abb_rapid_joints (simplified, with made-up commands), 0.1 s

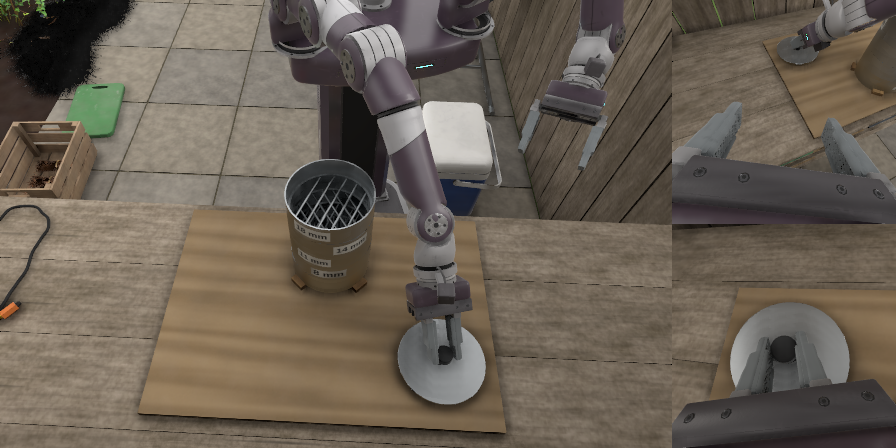R joints -14 77 -5 60 103 -10 86, 746 -56 54, 72 1 -70, 2 -100 0, 29. L joints 25 5 41 109 98 47 22, 478 206 206, 66 -49 -57, -67 -73 -14, 94. Torso joints 756. Camera 994 -293 826, -57 11 -81, 19 98 1
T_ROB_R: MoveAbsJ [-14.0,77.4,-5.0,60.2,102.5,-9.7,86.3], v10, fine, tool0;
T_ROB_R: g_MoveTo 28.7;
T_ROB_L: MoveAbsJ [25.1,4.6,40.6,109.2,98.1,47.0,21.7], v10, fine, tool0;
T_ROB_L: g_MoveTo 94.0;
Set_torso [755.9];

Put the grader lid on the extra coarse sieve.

T_ROB_R: MoveAbsJ [-14.0,74.1,-3.6,62.0,100.0,-9.7,88.9], v150, fine, tool0;
T_ROB_R: g_MoveTo 18.8;
T_ROB_L: MoveAbsJ [25.1,4.5,40.7,109.3,98.1,47.0,21.7], v10, fine, tool0;
